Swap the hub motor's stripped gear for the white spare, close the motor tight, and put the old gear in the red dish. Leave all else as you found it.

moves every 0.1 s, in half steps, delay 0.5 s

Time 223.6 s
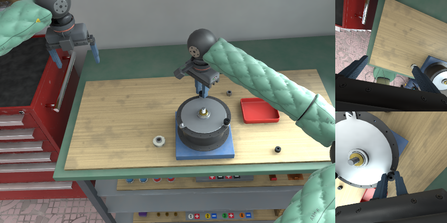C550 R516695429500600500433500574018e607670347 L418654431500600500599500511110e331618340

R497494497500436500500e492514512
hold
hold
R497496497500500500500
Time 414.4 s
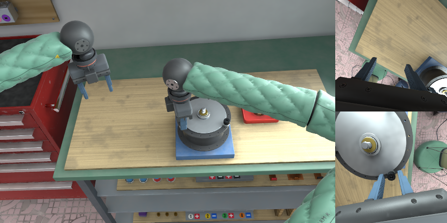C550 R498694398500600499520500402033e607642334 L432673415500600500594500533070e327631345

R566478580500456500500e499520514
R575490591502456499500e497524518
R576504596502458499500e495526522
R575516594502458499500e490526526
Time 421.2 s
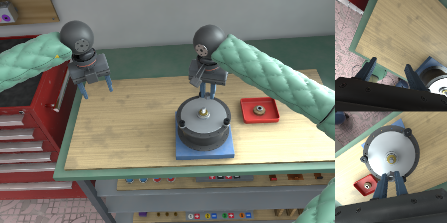C550 R518682412500600500402500521018e613657334 L432672415500600500594500533070e326631345

R497496497
hold
R499498498500498500500
R497502497500488500500e497500505
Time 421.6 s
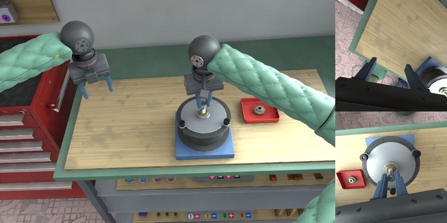C550 R516686408500600500401500484018e614660335 L432673415500600500594500533070e326631345

R499504496500474500500
R499506496500468500500
R499508498500470500500
R499506498500468500500
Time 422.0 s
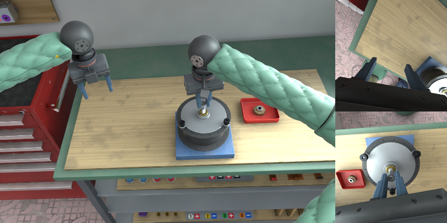C550 R516685408500600500401500484018e614660335 L432672415500600500594500533070e326631345

R497506497500468500500
R497506497502470499500e498504504
R497508497502470499500
R497506497500480500500
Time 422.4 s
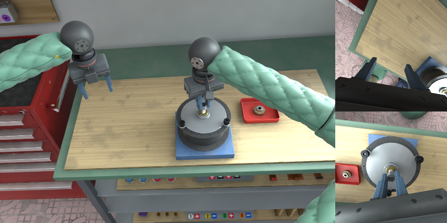C550 R516687408500600499406500465018e614661335 L432672415500600500594500533070e326631345

R497506497
hold
hold
hold
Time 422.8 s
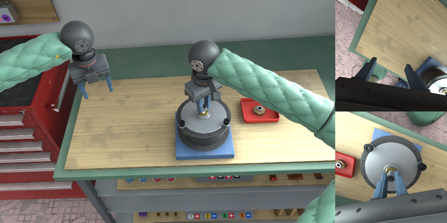C550 R516690408500600500417500444018e614662335 L432673415500600500594500533070e326631345

R497498497500548500500
R497498497500594500500e495494504
R497498497500606500500
R497498497500608500500e494492505
R497498497500610500500
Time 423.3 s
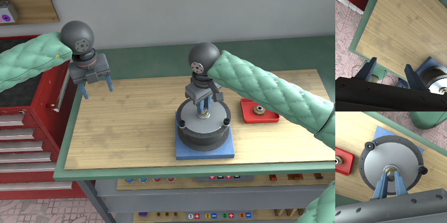C550 R516691408500600500421500439018e615663335 L432673415500600500594500533070e326631345

R497498497500610500500e494486502
R497498497500610500500
R497498497500612500500e494488502
R497498497500612500500
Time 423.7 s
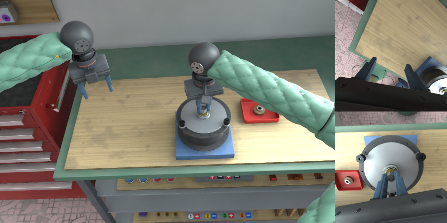C550 R516691408500600500400500491018e615662334 L432673415500600500594500533070e326631345

R497498497500612500500e494488502
R497498497500610500500
R497498497500610500500e493488504
R499498496500608500500
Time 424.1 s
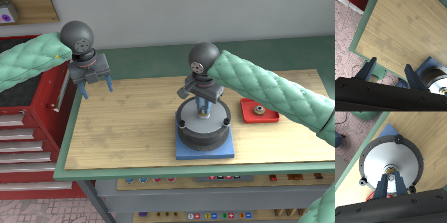C550 R516691408500600500426500567018e615659333 L432673415500600500594500533070e326631345

R499498496500610500500e493488504
R499498496500610500500
R499498496500612500500e493486504
R499498496500612500500
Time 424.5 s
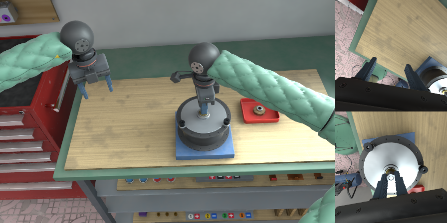C550 R516691408500600500501500600018e615656332 L432673415500600500594500533070e326631345

R497498497500610500500e491486505
R497498497500610500500
R497498497500608500500e491484502
R499498496500612500500
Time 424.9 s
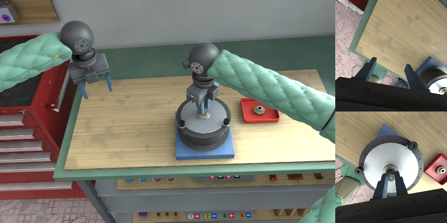C550 R516691408500600500567500574018e614653331 L432672415500600500594500533070e326631345

R497498497500610500500e491482502
R497498497500608500500
R497498497500610500500e490482503
R497498497500610500500
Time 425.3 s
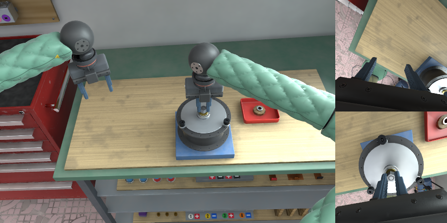C550 R516691408500600500600500499018e614650329 L432673415500600500594500533070e326631345

R497498497500602500510e491484502
R497498497500562500508
R497498497500514500500
R497498497500458500500
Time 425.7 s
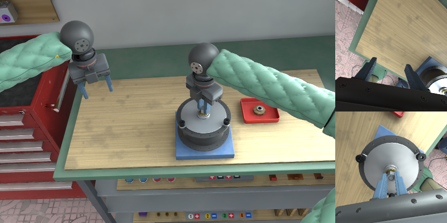C550 R516691408500600500558500418018e613645328 L432672415500600500594500533070e326631345

R497496497500414500500e497516515
R499496498500398500500
R499496498500394500500
R499498496500396500500e497520515
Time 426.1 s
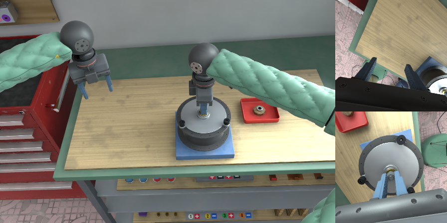C550 R516691408500600500493500400018e612642326 L432672415500600500594500533070e326631345

R497496497500396500500
R497494497500392500500e496516517
R497498497500392500500
R497498497500396500500e496514514
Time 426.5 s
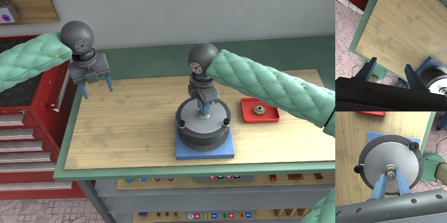C550 R516691408500600500535500406026e613645328 L432673415500600500594500533070e326631345

R499498498500394500500
R499496498500396500500
R499496498500396500500e494514515
R499496498500396500500
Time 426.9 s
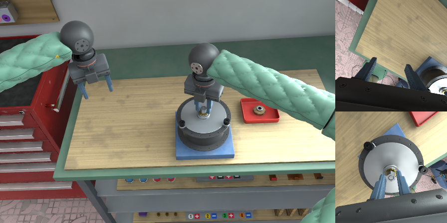C550 R516691408500600500595500470026e614649329 L432672415500600500594500533070e326631345

R497496497502396499500e494514515
R497498497502394499500
R497496497500394500500e494516515
R499498498500394500500
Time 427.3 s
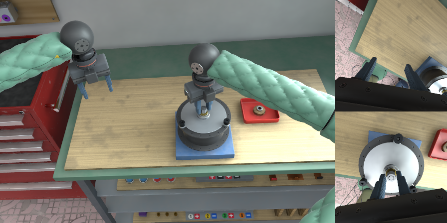C550 R516691408500600500588500548026e615653330 L432673415500600500594500533070e326631345

R499496498500396500500e495512512
R499496496500394500500
R497496497500396500500e496516514
R497498497500394500500
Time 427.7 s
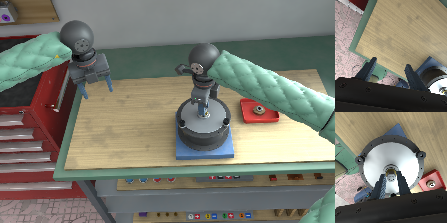C550 R516691408500600500528500596026e615655332 L432672415500600500594500533070e326631345

R497496497502396499500e495512512
R499498498502394499500
R499496498500396500500e495512512
R497498497500396500500
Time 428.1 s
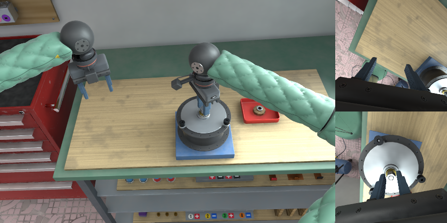C550 R516691408500600500450500586026e615658333 L432673415500600500594500533070e326631345

R497496497500400500474e495514512
R499496498500438500500
hold
hold
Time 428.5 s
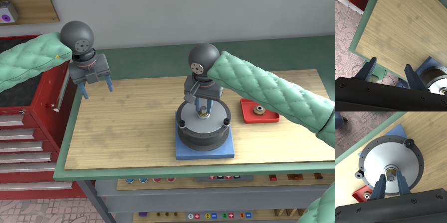C550 R516692408500600500406500533026e615661334 L432673415500600500594500533070e326631345

R497496497500500500500
hold
hold
hold
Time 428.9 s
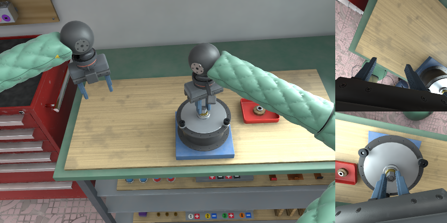C550 R516692408500600500408500461023e615663335 L432673415500600500594500533070e326631345

hold
R497496497500546500500
R497496497500590500500e494492505
R497496497500604500500
R497496497500606500500e494488502
R497496497500606500500
R497496497500604500500e494486502
R497496497500606500500
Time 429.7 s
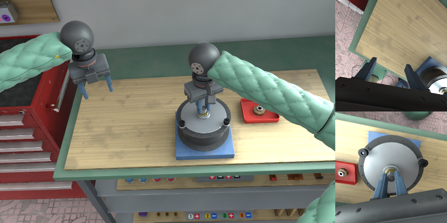C550 R516692408500600500408500461018e615663335 L432673415500600500594500533070e326631345

R497496497500606500500
R497496497500606500500e492492506
R497496497500606500500
R497496497500606500500e494486502
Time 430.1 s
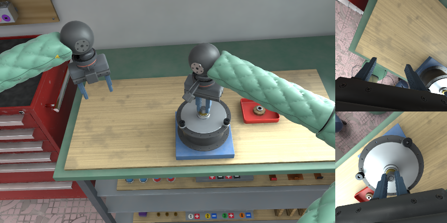C550 R516692408500600500412500547018e615660333 L432673415500600500594500533070e326631345

R497496497500606500500
R499496496500606500500e493488504
R499496496500606500500
R499496496500606500500e491488505
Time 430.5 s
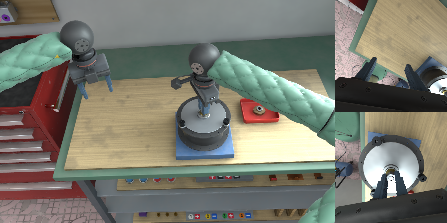C550 R516692408500600500473500596018e615657332 L432673415500600500594500533070e326631345

R497496497500606500500
R497496497500604500500e491486505
R497496497500606500500
R497496497500606500500e491482502
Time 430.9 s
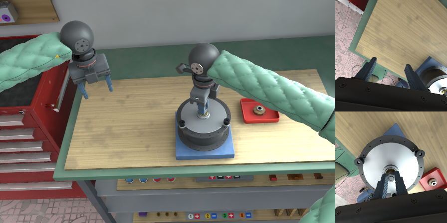C550 R516692408500600500542500591018e615654331 L432673415500600500594500533070e326631345

R497496497500608500500
R497496497500606500500e493488504
R497496497500606500500e491484502
R497496497500608500500
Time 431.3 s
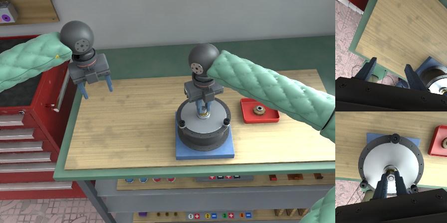C550 R516692408500600500597500523018e614651330 L432672415500600500594500533070e326631345

R497496497500606500500e491482502
R497496497500606500500
R497496497500600500510
R497496497500562500508
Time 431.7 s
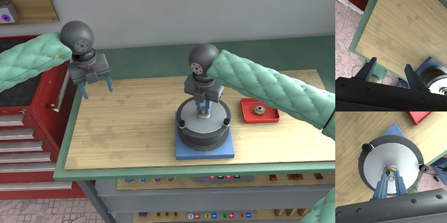C550 R516692408500600500584500446018e614648329 L432673415500600500594500533070e326631345

R497496497500514500500e494496508
R497496497500458500500
R499496498500414500500e497516515
R499498498500398500500
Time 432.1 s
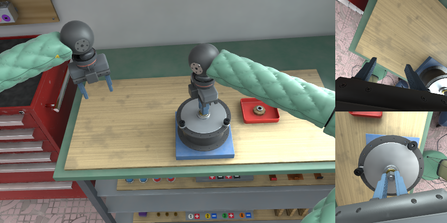C550 R516692408500600500519500402018e613644327 L432672415500600500594500533070e326631345

R499498498500394500500e497520515
R499498496500394500500
R497496497500394500500e497516515
R497496497500394500500
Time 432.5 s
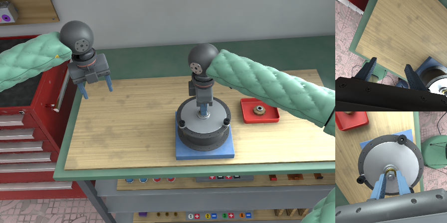C550 R516692408500600500498500400026e613643327 L432672415500600500594500533070e326631345

R497496497500394500500e496514514
R499498498500394500500
R499496498500396500500
R499498498500396500500e496514514
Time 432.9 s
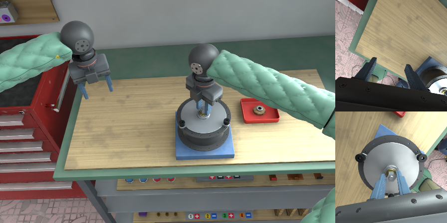C550 R516692408500600500568500427026e614647328 L432673415500600500594500533070e326631345

R497496497500392500500
R497496497502396499500
R497498497500398500500e496516514
R499498498500394500500
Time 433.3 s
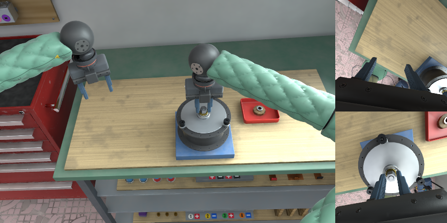C550 R516692408500600500600500500026e614651330 L432673415500600500594500533070e326631345

R499494498500394500500e496514514
R499496496500394500500
R497496497502396499500e495512512
R499498498502394499500
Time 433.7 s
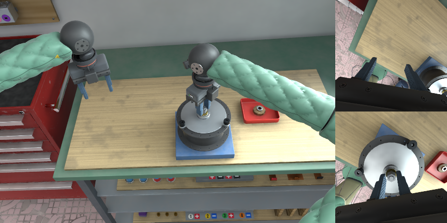C550 R516692408500600500570500571026e615654331 L432672415500600500594500533070e326631345

R497496497500394500500e495512512
R497498497500394500500
R497496497500394500500
R499498498500396500500e495514512
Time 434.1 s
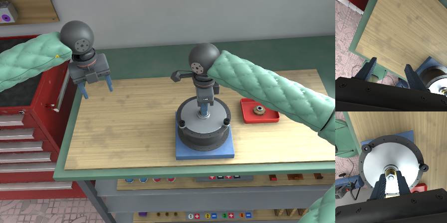C550 R516692408500600500487500599026e615657332 L432672415500600500594500533070e326631345

R499496498500394500500
R497496497500394500500e495512512
R497496497500402500474
R497496497500438500500
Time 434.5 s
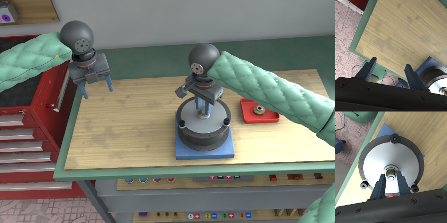C550 R516692408500600500419500559026e615660333 L432672415500600500594500533070e326631345

hold
hold
R499496498
hold
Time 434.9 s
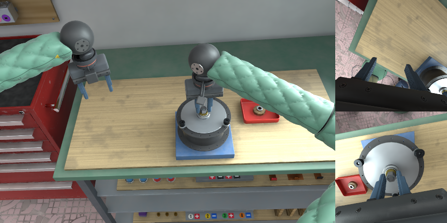C550 R516692408500600500401500484026e615662334 L432672415500600500594500533070e326631345

hold
hold
hold
R497496497500544500500e495494504
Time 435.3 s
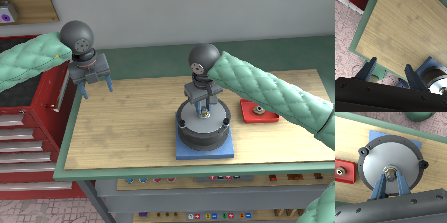C550 R516692408500600500409500458026e615663335 L432673415500600500594500533070e326631345

R497496497500588500500
R497496497502604499500e494492505
R497496497502608499500
R497496497500606500500e494486502
R497496497500604500500
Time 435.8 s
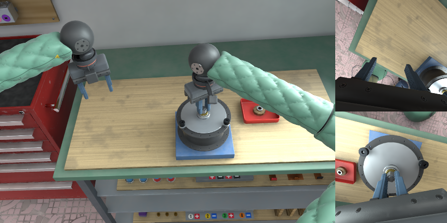C550 R516692408500600500408500462018e615663335 L432673415500600500594500533070e326631345

R497496497500606500500
R497496497500606500500e495492504
R497496497500606500500
R497496497500608500500e494486502
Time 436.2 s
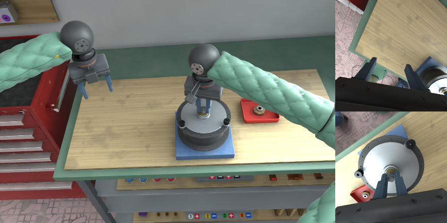C550 R516692408500600500404500529018e615661334 L432672415500600500594500533070e326631345

R497496497500606500500
R499496496500604500500e493488504
R499496496500606500500
R499496496500606500500e493488504
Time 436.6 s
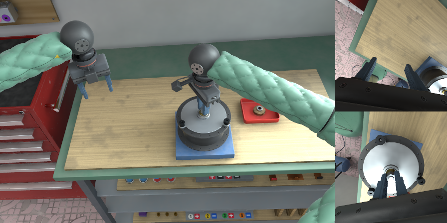C550 R516692408500600500463500593018e615658333 L432672415500600500594500533070e326631345

R497496497500606500500
R497496497500608500500e493486504
R499496496500606500500
R499496496500604500500e493488504
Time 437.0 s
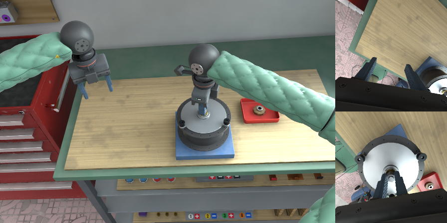C550 R516692408500600500542500591018e615655331 L432673415500600500594500533070e326631345

R499496496500606500500
R497496497500606500500e491482502
R497496497500604500500
R497496497500606500500e490482503
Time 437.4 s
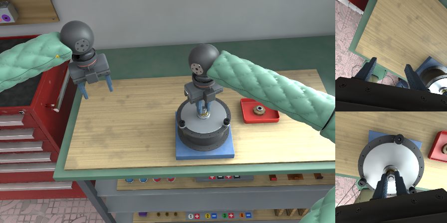C550 R516692408500600500595500532018e614652330 L432672415500600500594500533070e326631345

R497496497500608500500
R497496497500606500500
R497496497500606500500e490484503
R497496497500598500510
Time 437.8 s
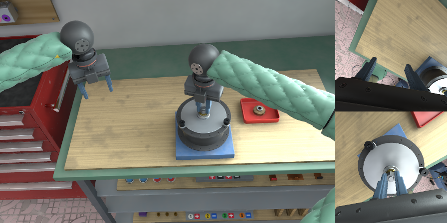C550 R516692408500600500589500455018e614649329 L432673415500600500594500533070e326631345

R497496497500562500508
R497496497500514500500
R499496498500456500500e496506511
R499496498500412500500
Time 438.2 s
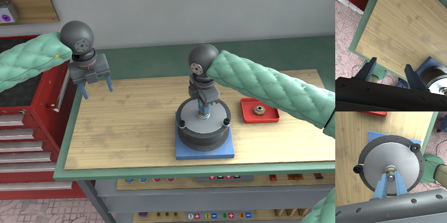C550 R516692408500600500529500404018e613645328 L432673415500600500594500533070e326631345

R497496497500392500500e498520517
R499500496500388500500
R497498497500390500500e497518515
R499496498500390500500
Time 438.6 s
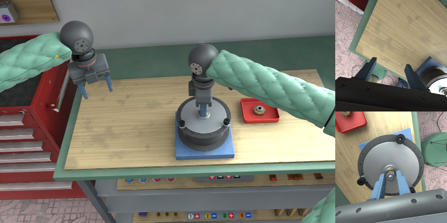C550 R516692408500600500494500400026e613643327 L432672415500600500594500533070e326631345

R497494497500390500500e496518517
R497498497500390500500
R499498498500390500500e496514514
R499498498500390500500
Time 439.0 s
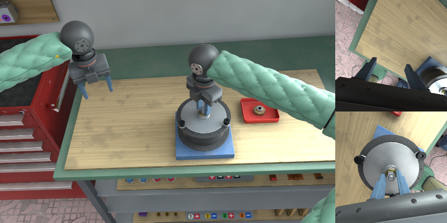C550 R516692408500600500571500429026e614647328 L432673415500600500594500533070e326631345

R497494497500392500500
R497496497500392500500e496516514
R499496498502392499500
R497498497502390499500e496514514
